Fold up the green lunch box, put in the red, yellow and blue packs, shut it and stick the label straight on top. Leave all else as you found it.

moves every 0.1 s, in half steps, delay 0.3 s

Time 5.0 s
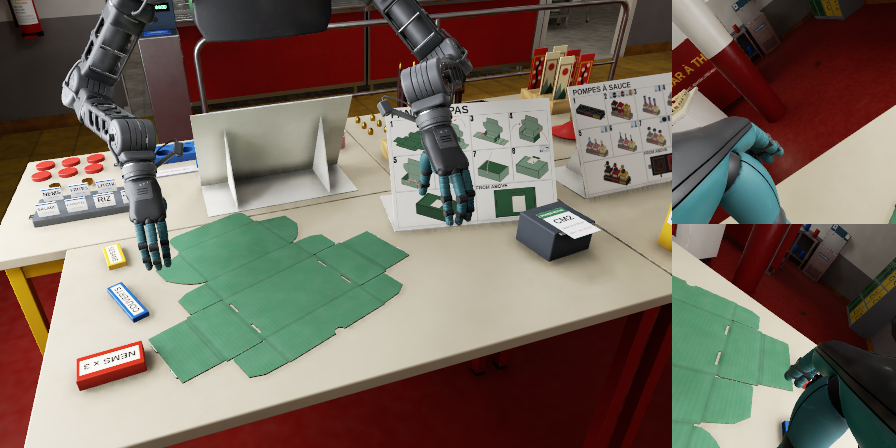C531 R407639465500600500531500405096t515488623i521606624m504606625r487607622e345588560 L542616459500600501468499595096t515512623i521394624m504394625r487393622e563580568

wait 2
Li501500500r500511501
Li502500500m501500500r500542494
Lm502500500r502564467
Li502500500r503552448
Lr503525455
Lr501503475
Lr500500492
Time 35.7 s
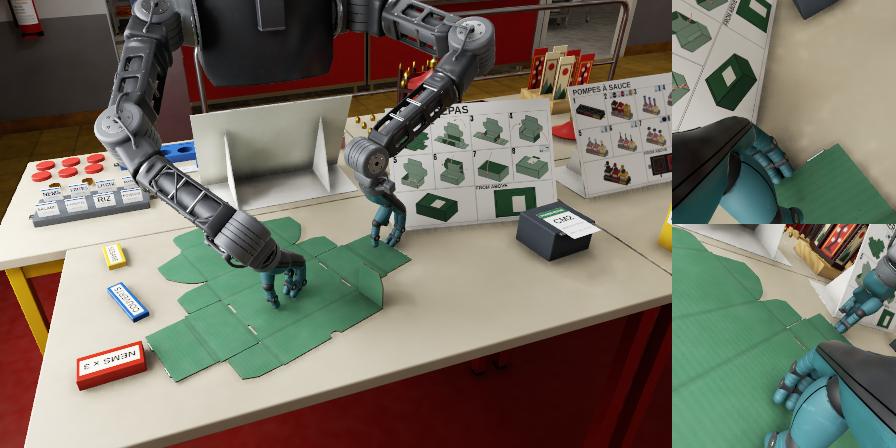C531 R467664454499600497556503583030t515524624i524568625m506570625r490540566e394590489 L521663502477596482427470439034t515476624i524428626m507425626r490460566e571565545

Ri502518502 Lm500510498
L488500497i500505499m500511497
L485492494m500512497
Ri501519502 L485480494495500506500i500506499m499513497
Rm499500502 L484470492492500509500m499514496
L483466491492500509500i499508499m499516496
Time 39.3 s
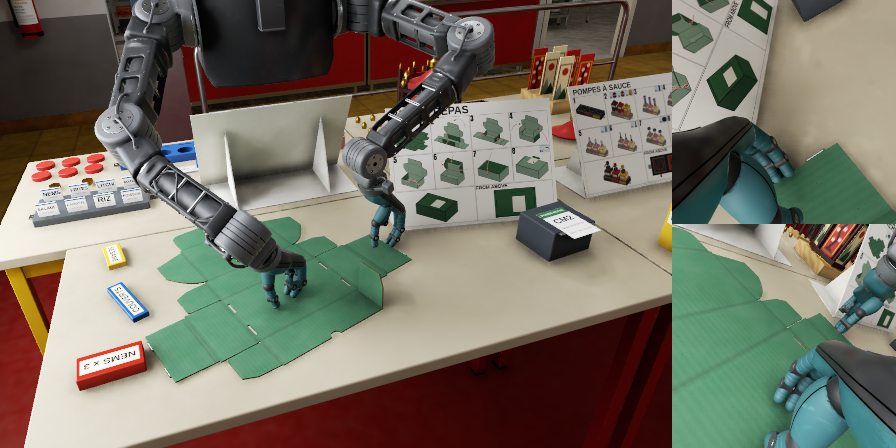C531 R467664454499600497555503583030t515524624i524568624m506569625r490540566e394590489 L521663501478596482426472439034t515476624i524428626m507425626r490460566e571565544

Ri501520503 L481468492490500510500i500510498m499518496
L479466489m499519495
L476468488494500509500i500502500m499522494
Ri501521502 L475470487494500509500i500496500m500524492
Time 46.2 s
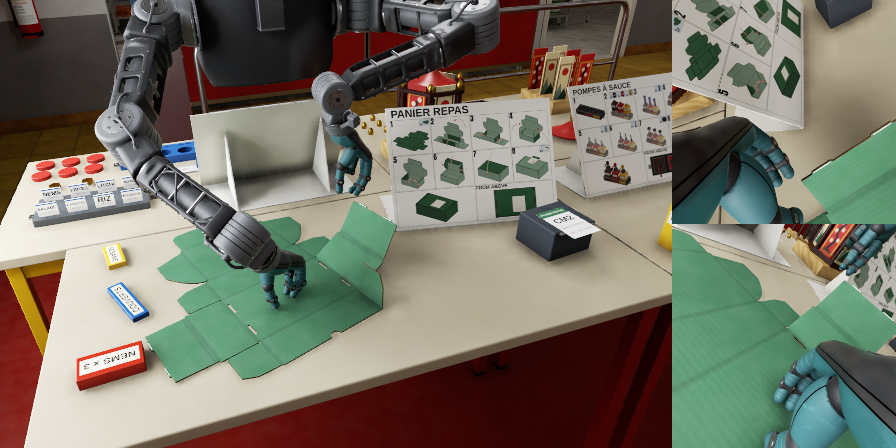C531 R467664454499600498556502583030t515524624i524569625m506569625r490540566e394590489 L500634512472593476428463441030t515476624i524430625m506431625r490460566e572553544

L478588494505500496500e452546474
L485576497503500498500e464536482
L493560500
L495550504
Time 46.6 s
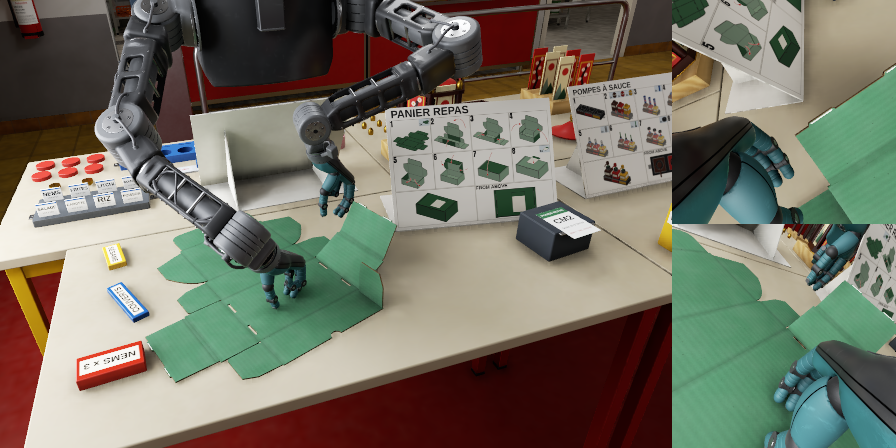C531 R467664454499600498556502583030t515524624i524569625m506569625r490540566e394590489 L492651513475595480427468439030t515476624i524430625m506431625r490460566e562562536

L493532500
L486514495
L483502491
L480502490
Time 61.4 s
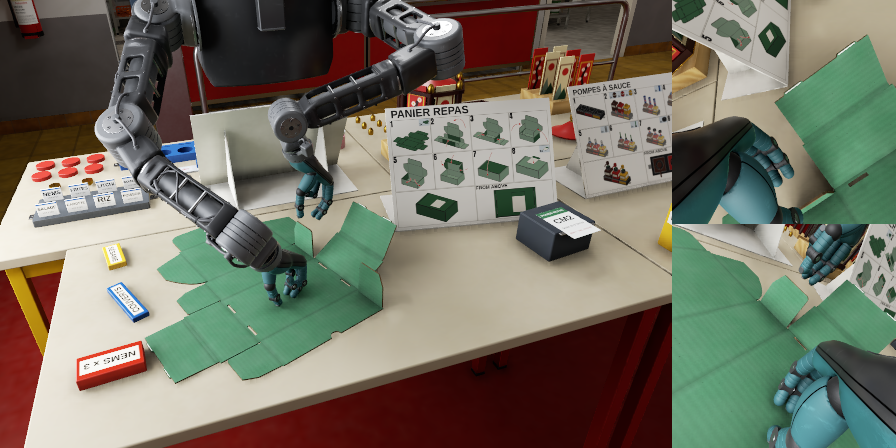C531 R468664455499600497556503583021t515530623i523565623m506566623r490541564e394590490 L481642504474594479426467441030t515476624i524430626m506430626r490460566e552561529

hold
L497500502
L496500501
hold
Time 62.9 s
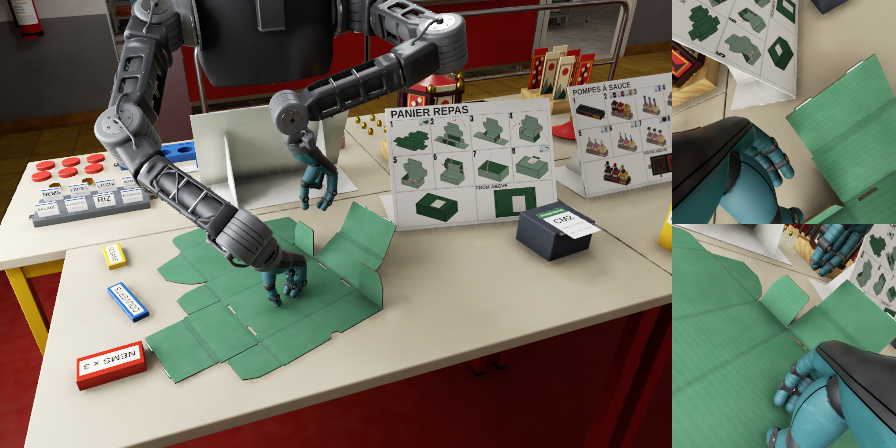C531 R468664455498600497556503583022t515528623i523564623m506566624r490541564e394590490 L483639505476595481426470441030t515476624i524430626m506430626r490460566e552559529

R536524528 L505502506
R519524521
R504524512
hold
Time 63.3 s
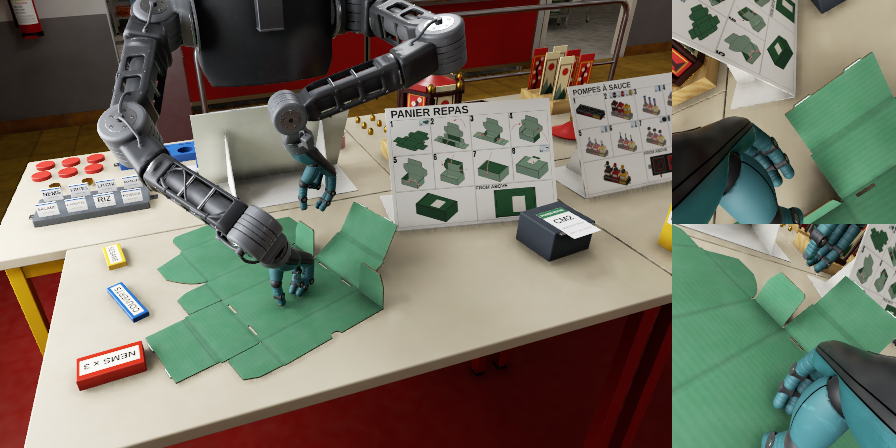C531 R472664457497600495556506583026t518522624i523561623m506564623r490541564e397590489 L482639504476595481426469441030t515476624i524430626m506430626r490460566e552559529

R498524511r500500501
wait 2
R488492504 L493506498510500487500
R476460495500502500500 L484510492520500477500
R471430485500504500500t499501500i501506501r500500501 L475516487524500472500
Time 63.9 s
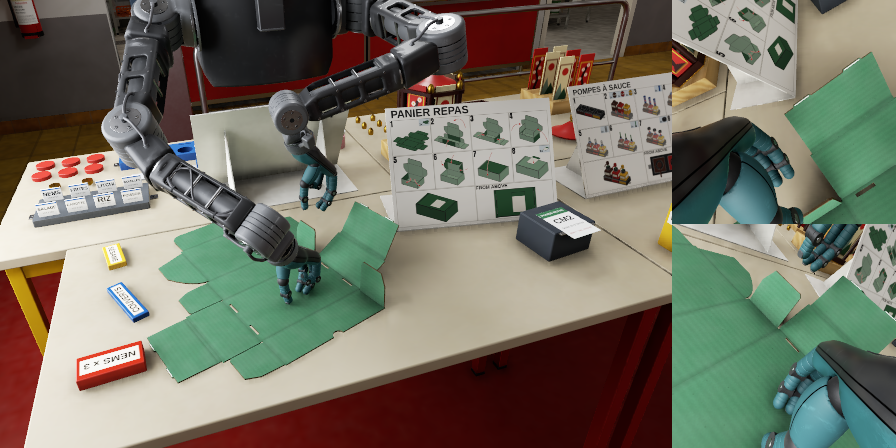C531 R474664458497600495556505583026t517522624i523561623m506564623r490540565e398590489 L482639504476595481426469441030t515476624i524430626m506430626r490460566e552559529

R469416476500504500500 L477522483522498473500
R476416478502504499500i500501500e463460485 L485534487516498478500
R477422483502504499500e468464487 L491548494511500484500
R482450489 L492560496
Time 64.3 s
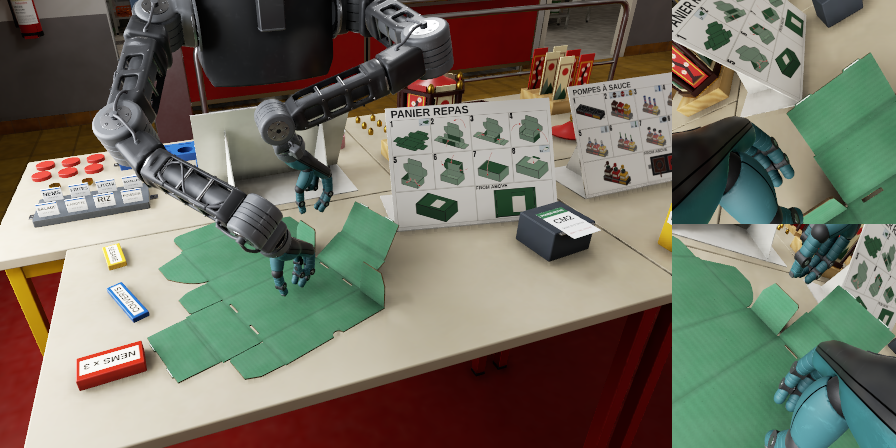C531 R470657457497600495557506582029t516525624i523569625m506569625r490540565e392588488 L480641504488599491423486438030t515476624i524430626m506430626r490460566e542561524

L494568495e476560508
L498572497500500500500e486578518
L500570500e490580523
L499546498e492550516
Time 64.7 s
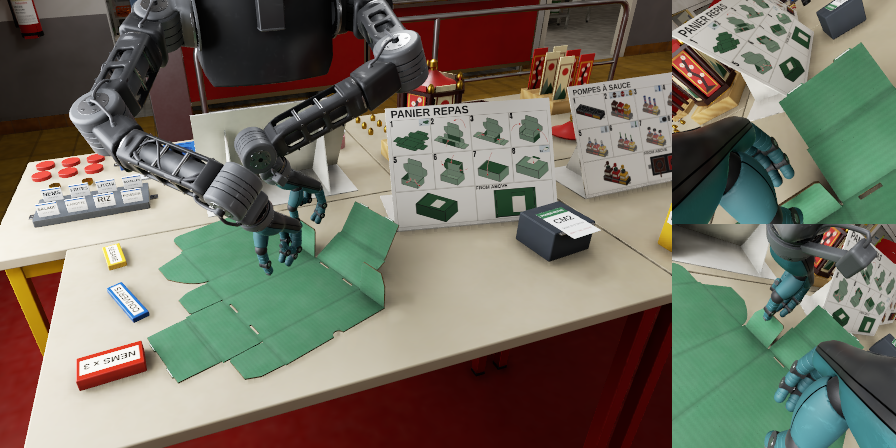C531 R466642453497600496559505581030t515525624i523570625m506569625r490541566e386582486 L478650502500600500422500437030t515476624i524430626m506430626r490460566e530567522

hold
hold
L500500500
hold
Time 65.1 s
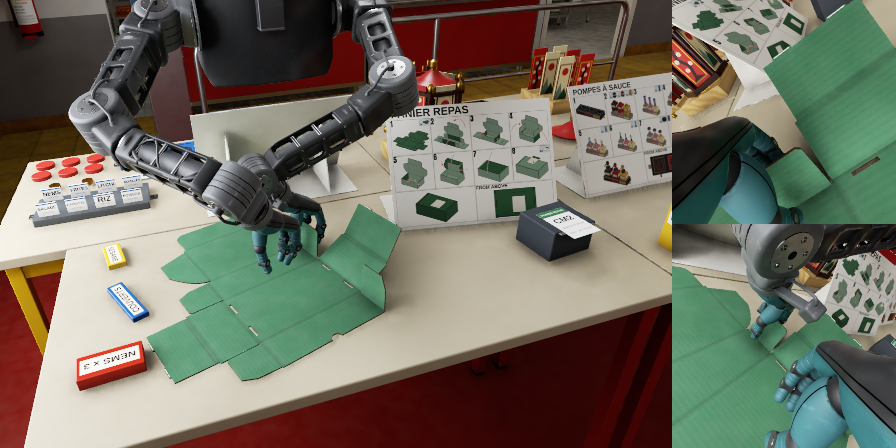C531 R466642453497600496559505581030t515525624i523570625m506569625r490541566e386581486 L478662502500600501422501437030t515476624i524430626m506430626r490460566e527580525

hold
hold
L502500499
L502500496
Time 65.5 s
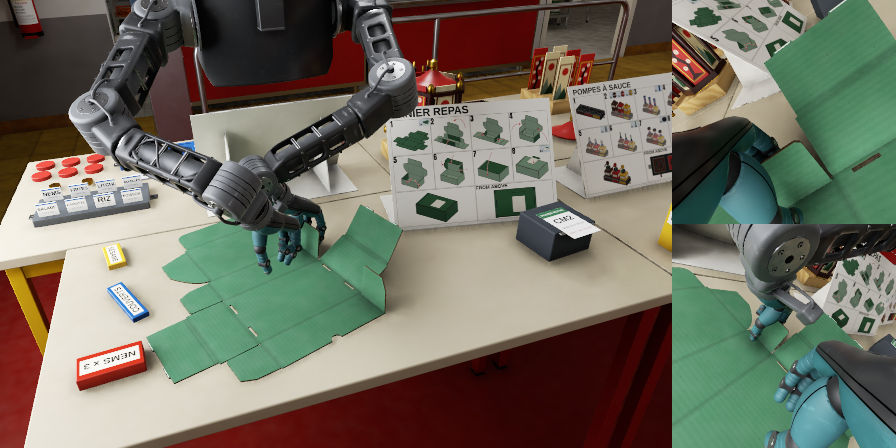C531 R466642453497600496559505581030t515525624i523570625m506569625r490541566e386581486 L478663501500600500422500437030t515476624i524430626m506430626r490460566e527581526

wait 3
Lt500495500i500506500m500506500
hold
Li500506500m500506500
Lt500496500i500506500m500506500
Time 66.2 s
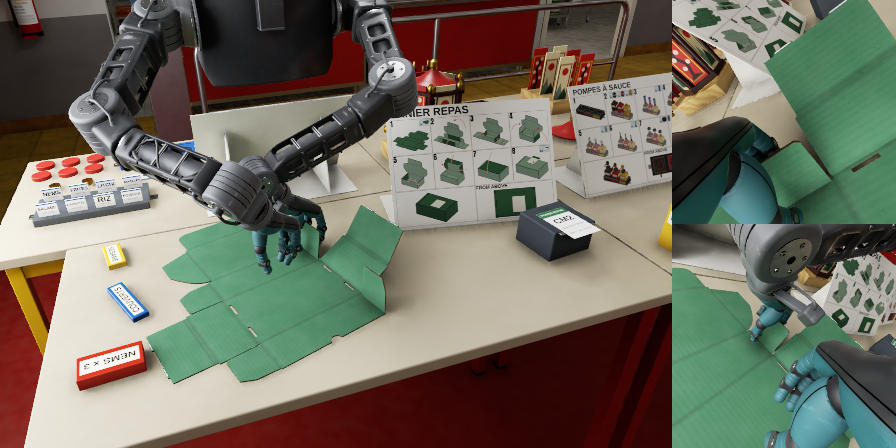C531 R466642453497600496559505581030t515525624i523570625m506569625r490541566e386581486 L478663501500600500422500437030t515476624i524430626m506430626r490460566e527580525

Lt500496500i500506500m500506500
Li500506499m500506499
Lt500496500i500506499m500506499
Lt500496500i500506500m500506500
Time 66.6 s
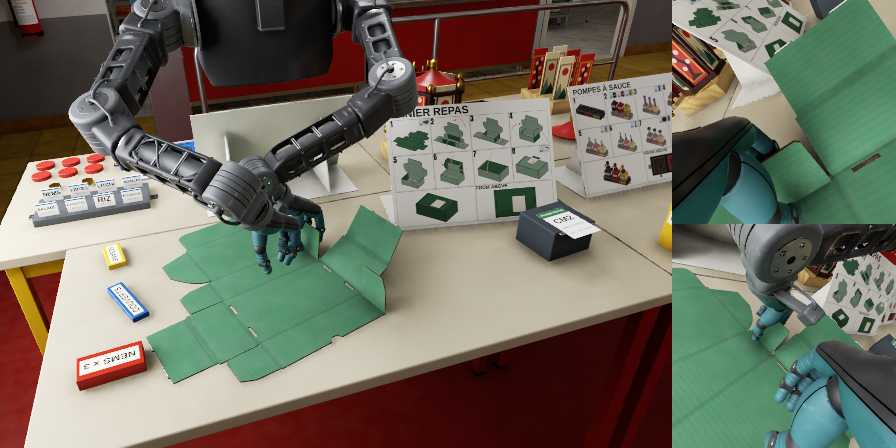C531 R466642453497600496559505581030t515525624i523570625m506569625r490541566e386581486 L478663501500600500422500437018t515471624i524437626m506437626r490460566e527580525

Lt500496500m500505500
Lt500496500i500505500m500505500
Lt500495500m500500499
Lt500497500
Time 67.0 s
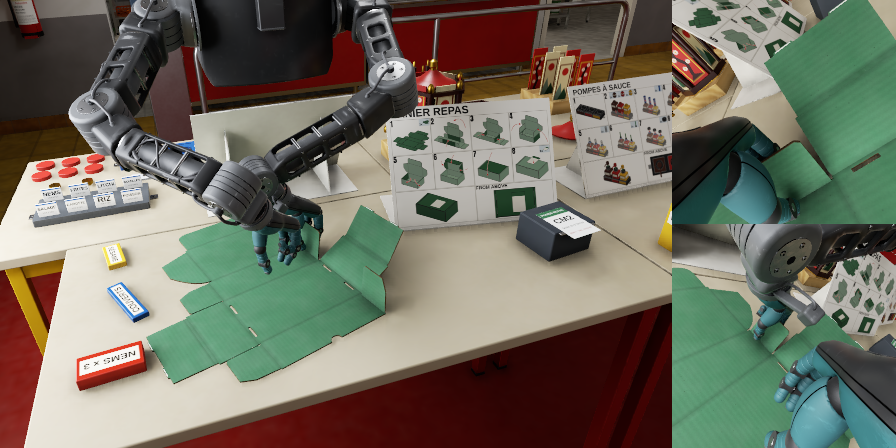C531 R466642453497600496559505581030t515525624i523570625m506569625r490541566e386581486 L478663501500600500422500437006t515466624i524445625m506445625r490460566e527580525

Lt501488496i498506498m499506497r500500499
Lt503476489i496512494m499513494r500500497
Lt504467482i495517491m498517491
Lt504468483r500500497
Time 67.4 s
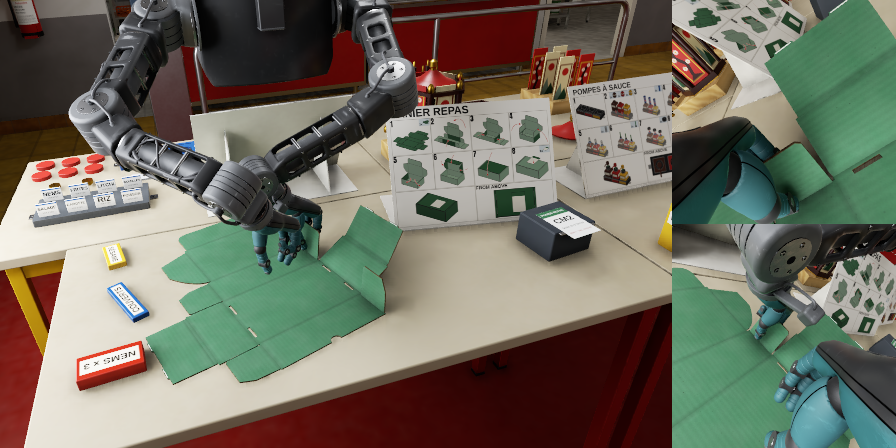C531 R466642453497600496559505581030t515525624i523570625m506569625r490541566e386581486 L478663501500600500422500437001t515463625i524448626m506446625r490460566e527580525

Lt504468483i496517492m497516491r500500497
Lr500500497
Lr500500497
hold
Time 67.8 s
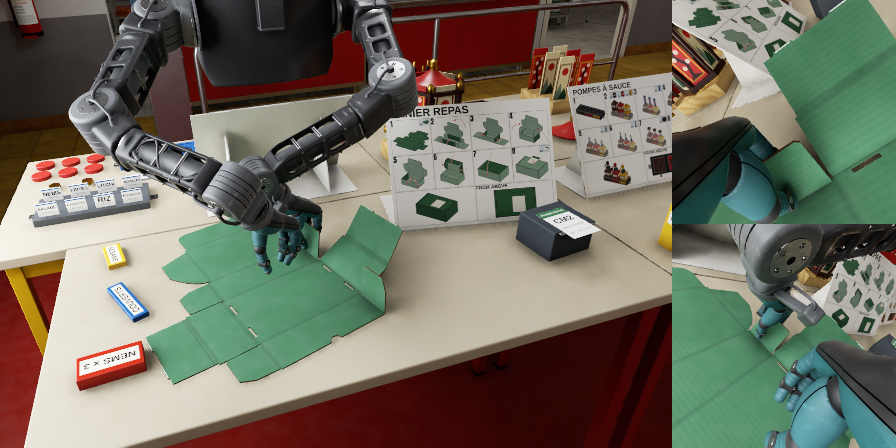C531 R466642453497600496559505581030t515525624i523570625m506569625r490541566e386581486 L478663501500600500422500437000t515461624i522449625m508448625r490460563e527580525

Lr500499497
hold
L501500502
L512498506m498517490r500499498
L524498512
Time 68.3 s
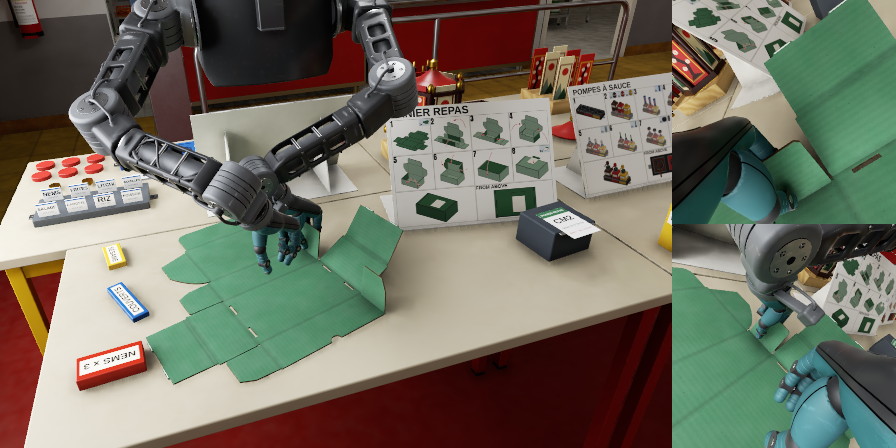C531 R466642453497600496559505581030t515525624i523570625m506569625r490541566e386581486 L478663501500600500422500437000t515461624i523449625m507448625r490460559e527580525

L534498515
L531500514r499499499
L519500508
hold
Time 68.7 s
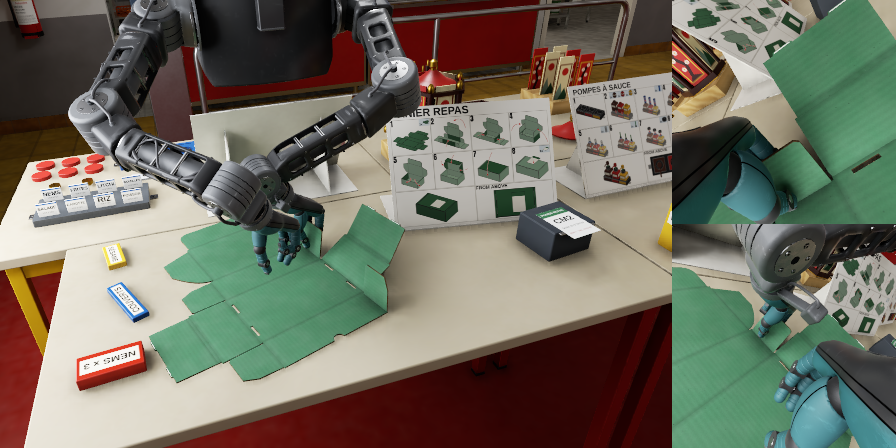C531 R466642453497600496559505581030t515525624i523570625m506569625r490541566e386581486 L480662502500600500422500437000t515461624i523449625m506449625r490458556e530580526

hold
hold
hold
Lt502483494i498509497m500509496
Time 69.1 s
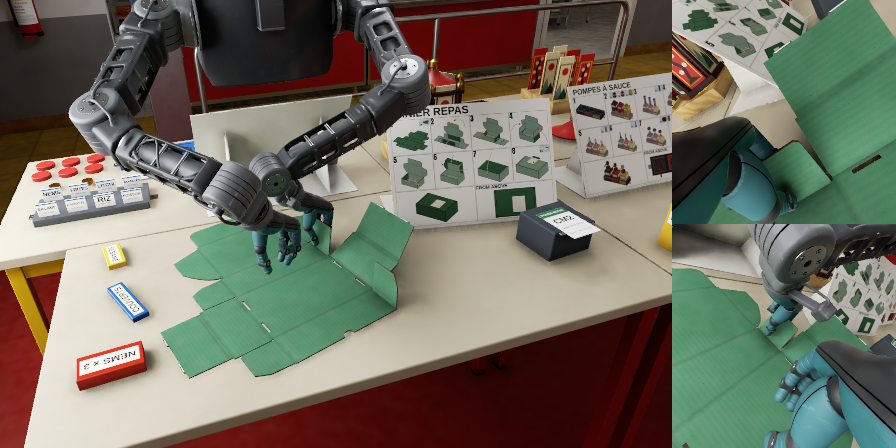C531 R466642453497600496559505581030t515525624i523570625m506569625r490541566e386581486 L484662504500600500422500437000t515461624i523449625m505448625r489457555e534580527

Lt500499500i500501500m500501500
Lt500502500i500498500m500498500
Lt500503500i501493501m500496500
Lt500509499i500487499m499488499r500501503
Lt500516499i500481500m500483499r501502506
Lt500511500i500487499m500487500r501503507
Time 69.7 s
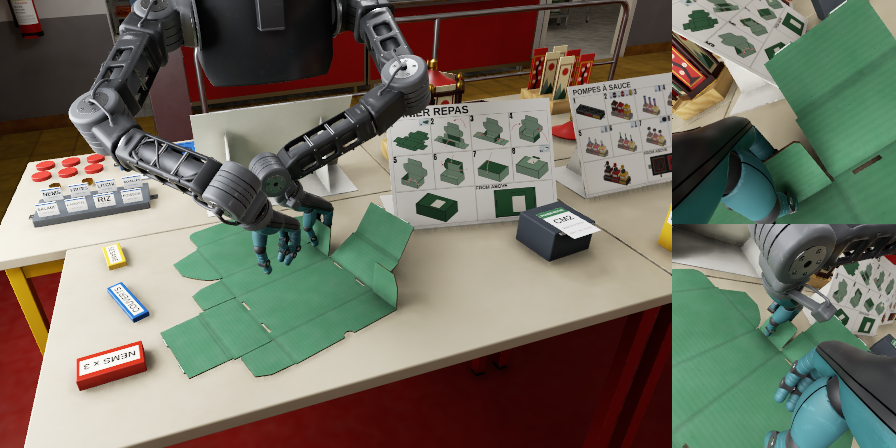C531 R466642453497600496559505581030t515525624i523570625m506569625r490541566e386581486 L484662504500600500422500437000t515463624i523448626m506447626r489457555e534580527

Li500494500r501502506
Lt500500501m501499501r500500505
hold
hold
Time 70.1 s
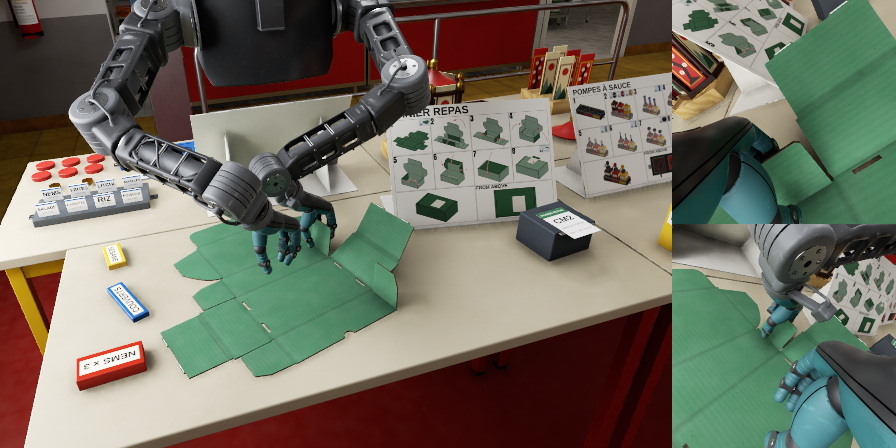C531 R466642453497600496559505581030t515525624i523570625m506569625r490541566e386581486 L484662504500600500422500437029t515476624i524431626m505432625r490459561e534580527

Lr500500501
L501476502
L501434502e517456489
L502402499e518424481
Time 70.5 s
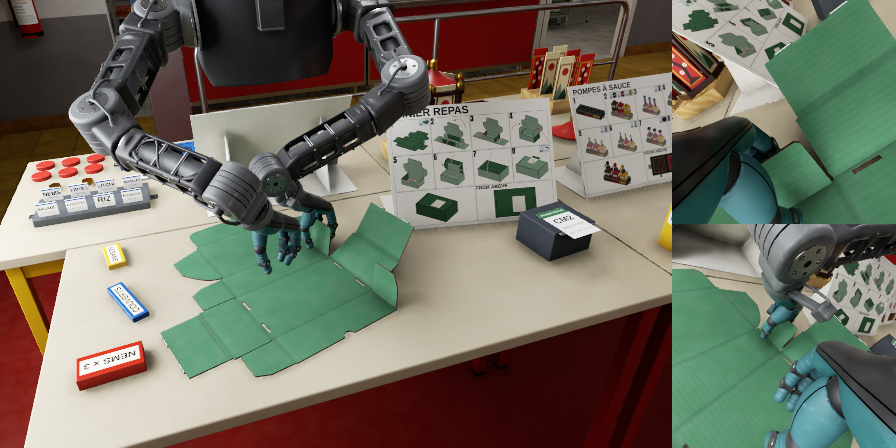C531 R466642453497600496559505581030t515525624i523570625m506569625r490541566e386581486 L484662504500600500422500437030t515476625i524431625m506431626r490459566e534580527

L500390497e514404479
L500414500e510426487
L500454500e504464495
Le499494498
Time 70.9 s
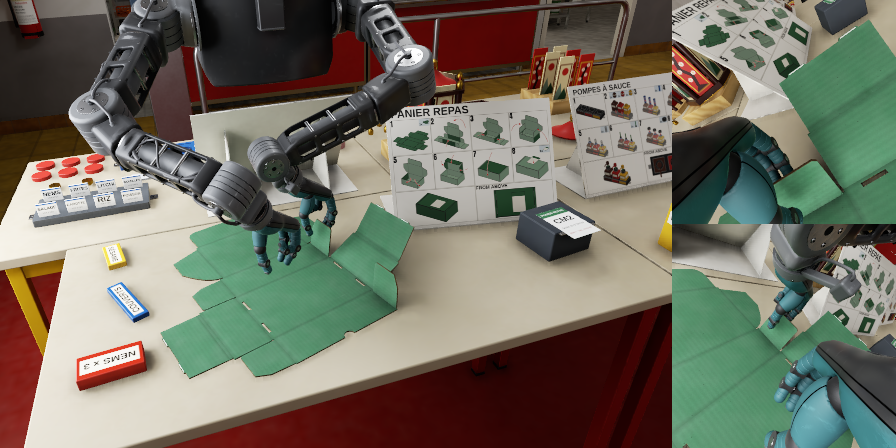C531 R466642453497600496559505581030t515525624i523570625m506569625r490541566e386581486 L484651504500600500422500437030t515476625i524431625m506431626r490460566e537572525

hold
L500502500
R500496497500504500500 L502498499500496500500
R499480488498524501500 L502480489500476500500e500480497
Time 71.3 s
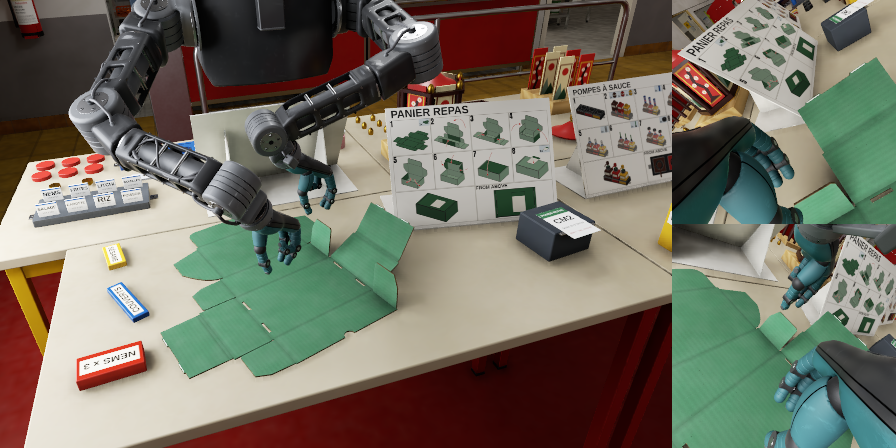C531 R466642453497600496559505581030t515525624i523570625m506569625r490541566e386581486 L484640504500600500422500437030t515476625i524431625m506431626r490460566e538562523

R497462480497546502500 L500462477500454500500e503468498
R495452474495558504500 L500454467498440501500e511474502
R497454472498562504500 L501460469498436501500e515486503
R496464475500562503500 L504474472500438500500
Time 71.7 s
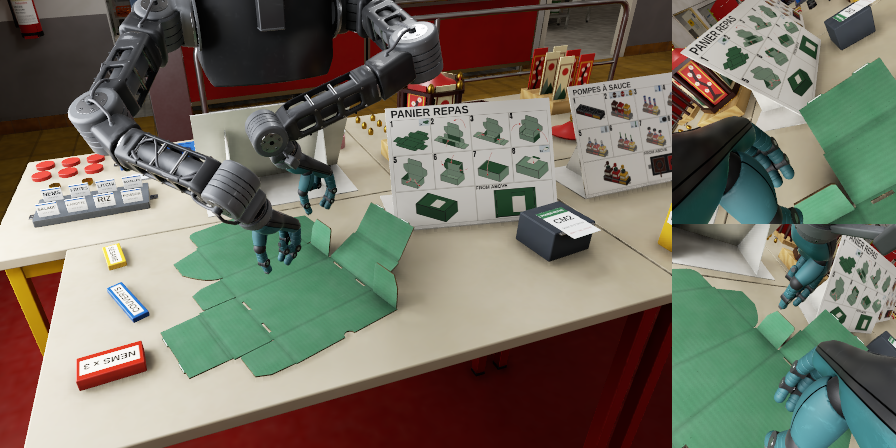C531 R466641453496600496564505577030t515525624i523570625m506569625r490541566e385581486 L484639503500600500426500433030t515476625i524431625m506431626r490460566e538561523

R496472475500562503500 L503484470500438500500
R494484472498560504500 L501492469498438501500
R495492471501560504500 L503496470498438501500
R497498472501560504500e480486503 L503500470498438501500
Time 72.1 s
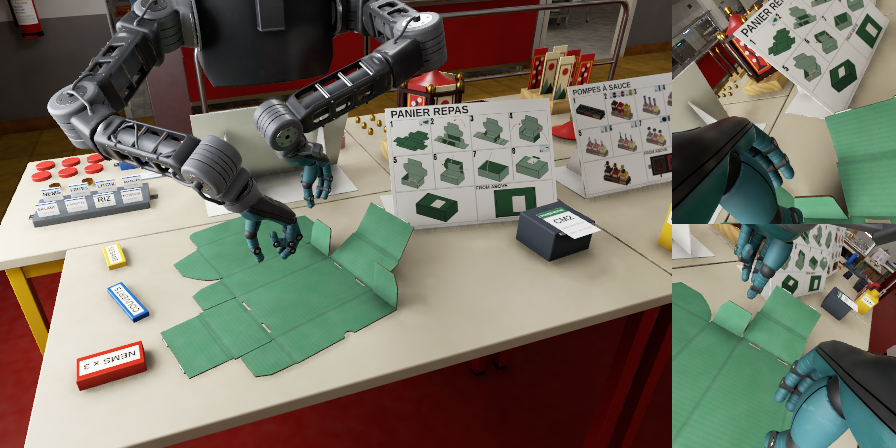C531 R465632447492600497589509544030t515525624i523570625m506569625r490541566e376578486 L485631497500600499461499408030t515476625i524431625m506431626r490460566e540557523

R495500474501562504500 L503502470498438501500
R495500474501562504500 L501500469498438501500
R497500472501562504500 L501500469500440500500
R497500472501560504500 L503500470500440500500
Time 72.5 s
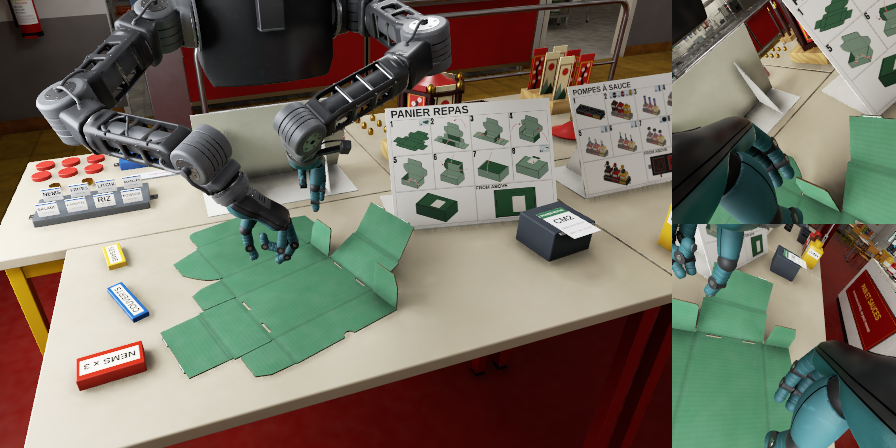C531 R464630442488599501599512503030t515525624i523570625m506569625r490541566e371576487 L485630491500600498504498400030t515476625i524431625m506431626r490460566e544559525

R495500471501560504500 L501500472498438501500
R495500474501560504500 L503500470498438501500
R495500474501562504500 L503500470498438501500
R494500472502562503500 L501500469499438498500
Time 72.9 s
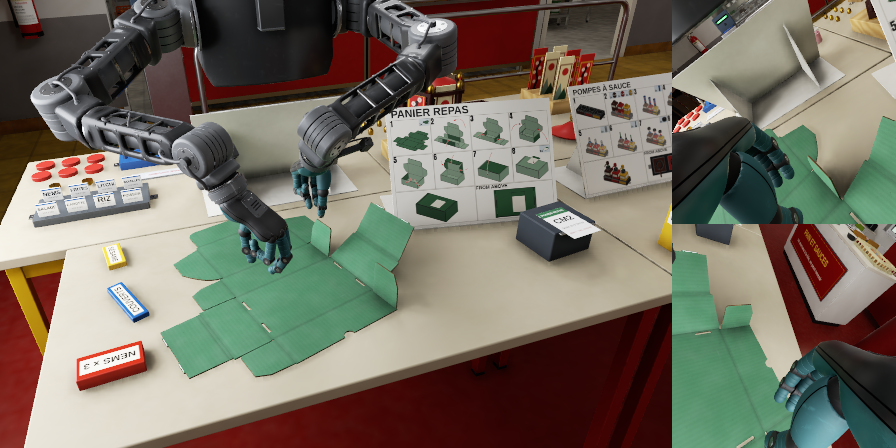C531 R463630436486599508591516462030t515525624i523570625m506569625r490541566e370574487 L485630485502600499545498411030t515476625i524431625m506431626r490460566e548561527

R494500472502562503500e515492493 L501498469499438498500
R494500472504560502500 L501498469500440500500
R494500472504560502500 L503500470498438501500
R494500472504562502500 L503506470497438500500
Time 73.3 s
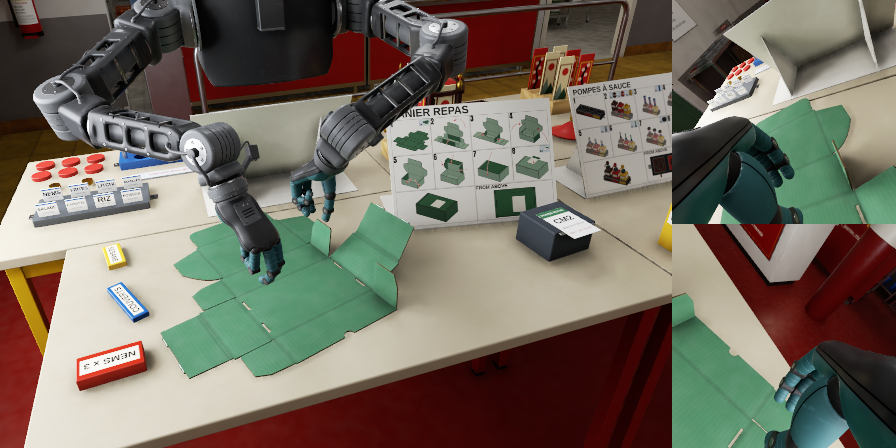C531 R461630431488598515566519427030t515525624i523570625m506569625r490541566e372574486 L486630479503600499579497439030t515476625i524431625m506431626r490460566e554561530

R494498472503562500500 L501510472499438498500
R493498470503562500500 L501522469500438500500
R491500472504560502500 L500532470498438501500
R495502474506560501500e540496492 L503544470500438500500
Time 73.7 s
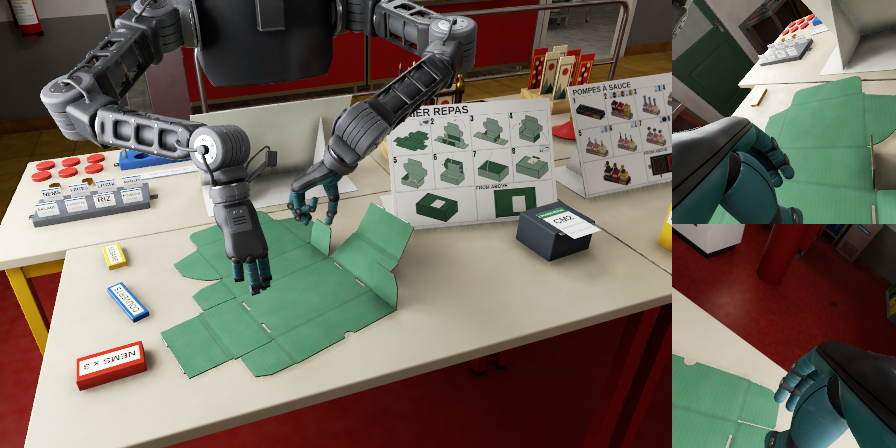C531 R460630426495598521530522407030t515525624i523570625m506569625r490541566e377573485 L486630472504600499597496478030t515476625i524431625m506431626r490460566e559561533

R493506475506560501500e540492492 L502546473500444500500
R492512473503560500500e544500494 L500532480498464501500
R492522473503560500500e549510498
R493534475504562499500e551512501
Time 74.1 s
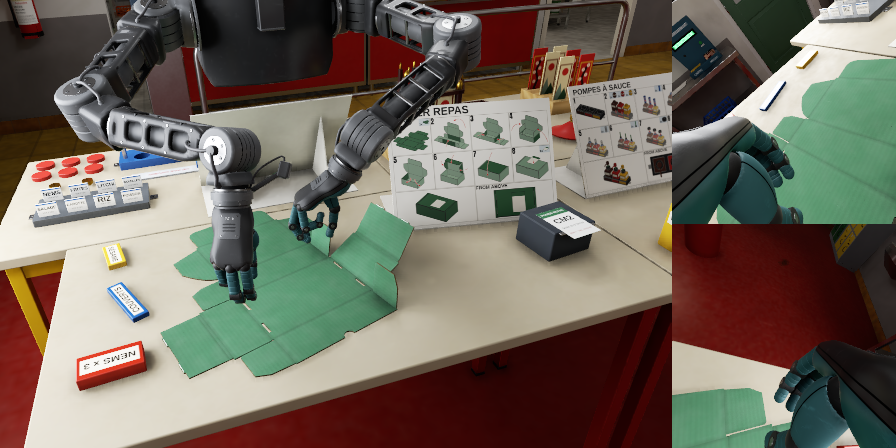C531 R459630420504597525489525404030t515525624i523570625m506569625r490541566e384573483 L486637466505600501598495521030t515476625i524431625m506431626r490460566e561560535

R493544475503562498500e554512502 L501500502500500500500
R492550473503560498500
R492550476503556498500
R495534486502536499500
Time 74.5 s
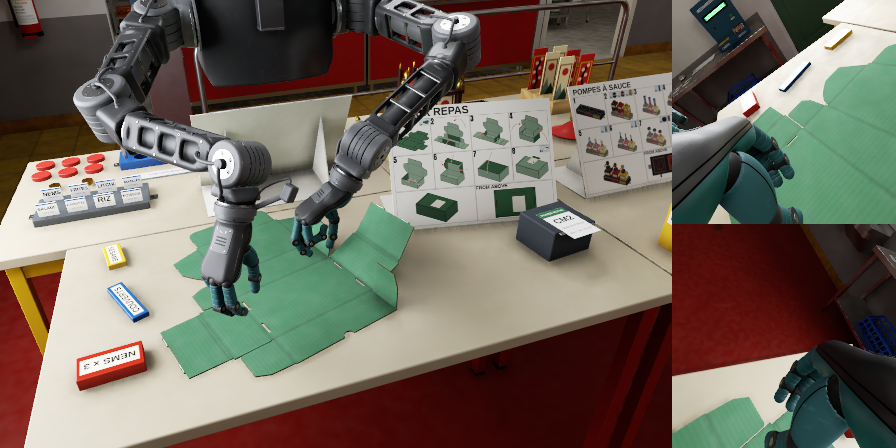C531 R458634415515596524450528418030t515525624i523570625m506569625r490541566e393574483 L486641464504600502593496537030t515476625i524431625m506431626r490460566e561560535

hold
R499500498498502501500
hold
hold
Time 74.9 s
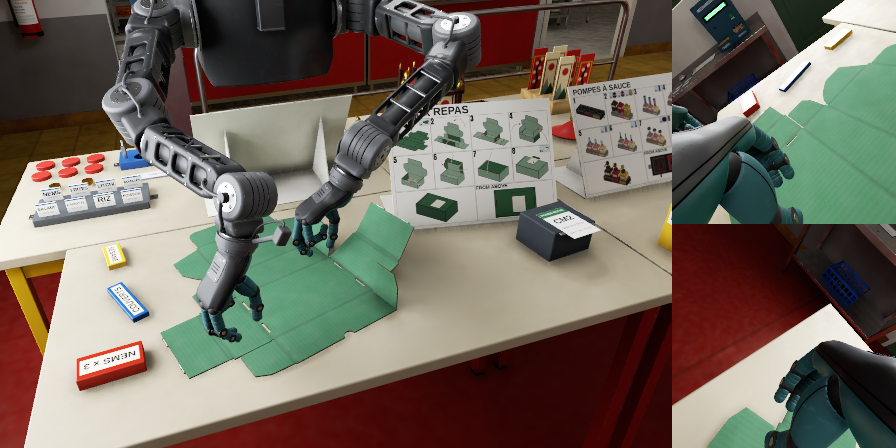C531 R457643410525595519424531443030t515525624i523570625m506569625r490541566e404577484 L487641464504600502593496537030t515476625i524431625m506431626r490460566e561560535

L500528500
R500506500 L499558498
R500540497 L499576498
R502574496 L499572496
